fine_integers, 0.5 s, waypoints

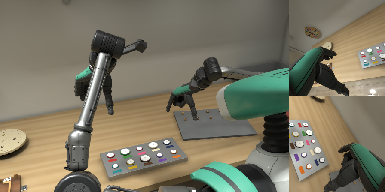R 524 -67 1006, 0 1 -100, 94 33 1, 71, tips 15 -12 123, 15 105 124, 6 43 74, -10 40 66, -21 39 60. L 467 285 1186, 0 0 -100, -100 0 0, 96, tips 15 12 123, 21 -106 124, 4 -106 125, -13 -107 122, -28 -104 102. Base. Camera -242 613 1578, 75 -50 -44, -57 -82 -3
52411,-6745,100599,-18098,-25641,-151,7139,1511,-1200,12289,1537,10534,12374,637,4344,7407,-966,4036,6558,-2100,3863,5977,46683,28463,118588,-22214,22210,-31,9600,1503,1201,12308,2109,-10567,12423,399,-10620,12530,-1254,-10691,12154,-2814,-10437,10222,0,0,0

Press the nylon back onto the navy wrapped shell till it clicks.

51342,-7467,99816,-18150,-25612,-103,7113,1597,-1208,12287,1543,10554,12367,632,4352,7323,-972,4035,6537,-2073,3860,5981,46760,28477,118469,-22225,22223,16,9600,1503,1201,12308,2109,-10567,12423,399,-10620,12530,-1254,-10691,12154,-2814,-10437,10222,-7,10,3
